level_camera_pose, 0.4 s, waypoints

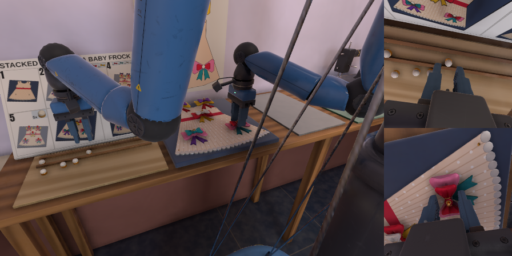R 163 347 654, 0 100 0, 36 0 -93, 34. L -325 328 520, 1 100 0, 93 -1 36, 24. Base. Camera 389, 0 50 87, 100 1 0
R541587413500600500536500407034 L419582380501600500593499536024 B500500500

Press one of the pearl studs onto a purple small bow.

R545579416500600500536500407054
